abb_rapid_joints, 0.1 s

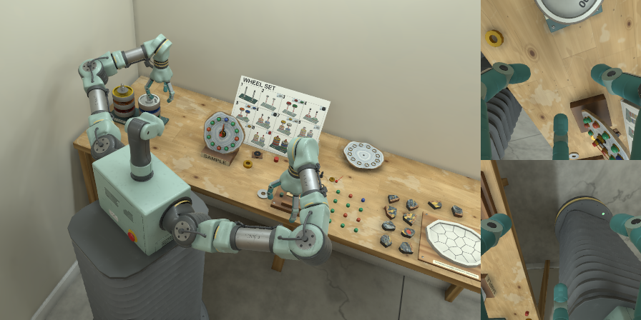R joints 143 63 -113 116 -104 128 16, 353 -332 311, 0 1 -100, -99 17 0, 110, tips 0 -63 147, 54 31 147, -54 31 147. L joints 120 67 -104 90 -125 130 10, 453 460 235, -1 -1 -100, 84 54 -1, 70, tips 0 43 146, 37 -22 145, -37 -22 145. Torso joints 362. Base. Camera -492 -802 1409, 55 46 -70, 70 -71 10
T_ROB_R: MoveAbsJ [143.3,62.9,-112.8,116.1,-104.0,128.4,15.9], vmax, fine, tool0;
T_ROB_R: g_MoveTo 109.7;
T_ROB_R: Set_thumb [0.0,-63.1,146.8];
T_ROB_R: Set_index [54.4,31.4,146.7];
T_ROB_R: Set_middle [-54.3,31.1,146.7];
T_ROB_L: MoveAbsJ [119.8,66.8,-104.3,90.4,-124.7,129.7,9.8], vmax, fine, tool0;
T_ROB_L: g_MoveTo 70.0;
T_ROB_L: Set_thumb [0.0,42.9,145.5];
T_ROB_L: Set_index [37.5,-21.6,145.3];
T_ROB_L: Set_middle [-37.1,-21.5,145.1];
Set_torso [361.9];
Set_base [0.0,0.0,0.0];

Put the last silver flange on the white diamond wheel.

T_ROB_R: g_MoveTo 110.0;
T_ROB_R: Set_thumb [0.0,-64.1,146.8];
T_ROB_R: Set_index [55.1,31.8,146.6];
T_ROB_R: Set_middle [-54.6,31.8,146.6];
T_ROB_L: MoveAbsJ [114.0,61.4,-97.5,96.3,-122.2,128.0,31.9], vmax, fine, tool0;
T_ROB_L: g_MoveTo 69.8;
T_ROB_L: Set_index [37.4,-21.5,145.4];
T_ROB_L: Set_middle [-37.0,-21.4,145.2];
